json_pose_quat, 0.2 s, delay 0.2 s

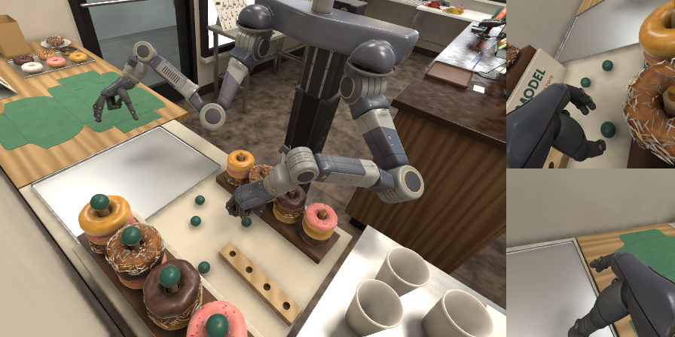R 540 -405 151, 31 40 -87, 79 -62 0, 96, tips 15 -12 123, 24 106 124, 7 107 126, -10 41 66, -22 39 59. L 478 139 70, 0 0 -100, -64 77 0, 51, tips 14 -14 125, 24 -80 125, 6 -80 125, -10 -40 66, -21 -39 59. Base. Camera 868 415 689, -60 -42 -68, -64 76 9
{"right": {"position": [0.540, -0.405, 0.151], "rotation": [0.116, -0.869, -0.422, -0.232], "gripper": 0.096, "thumb": [0.015, -0.012, 0.123], "index": [0.024, 0.106, 0.124], "middle": [0.007, 0.107, 0.126], "ring": [-0.010, 0.041, 0.066], "little": [-0.022, 0.039, 0.059]}, "left": {"position": [0.478, 0.139, 0.070], "rotation": [0.001, 0.341, -0.940, -0.002], "gripper": 0.051, "thumb": [0.014, -0.014, 0.125], "index": [0.024, -0.080, 0.125], "middle": [0.006, -0.080, 0.125], "ring": [-0.010, -0.040, 0.066], "little": [-0.021, -0.039, 0.059]}, "base": [0.000, 0.000, 0.000]}

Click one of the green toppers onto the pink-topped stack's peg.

{"right": {"position": [0.540, -0.406, 0.151], "index": [0.024, 0.106, 0.125], "ring": [-0.010, 0.041, 0.065], "little": [-0.021, 0.039, 0.059]}, "left": {"position": [0.476, 0.138, 0.041], "gripper": 0.038, "thumb": [0.015, -0.021, 0.125], "index": [0.024, -0.074, 0.125], "middle": [0.006, -0.073, 0.125], "little": [-0.022, -0.039, 0.059]}}
